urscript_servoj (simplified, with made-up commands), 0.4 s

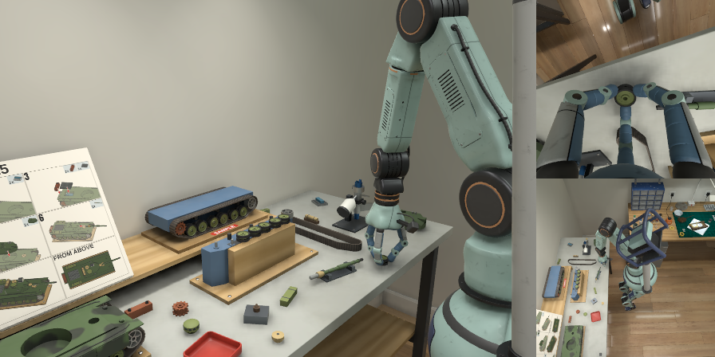R joints 33 21 139 17 14 -83, 244 -177 19, 0 0 -100, 84 55 0, 26, tips 0 -21 146, 18 10 146, -19 11 146. Torso joints 277. Base. Camera -70 825 530, 53 -80 -28, -83 -55 0
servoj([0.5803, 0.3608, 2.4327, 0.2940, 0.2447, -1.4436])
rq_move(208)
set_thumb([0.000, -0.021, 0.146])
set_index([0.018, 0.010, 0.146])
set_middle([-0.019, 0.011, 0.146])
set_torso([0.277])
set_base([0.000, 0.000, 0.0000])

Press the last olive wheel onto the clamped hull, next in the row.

servoj([0.5417, 0.1924, 2.4131, 0.1606, 0.4258, -1.2756])
rq_move(235)
set_thumb([0.000, -0.007, 0.139])
set_index([0.000, 0.000, 0.136])
set_middle([-0.001, 0.001, 0.136])
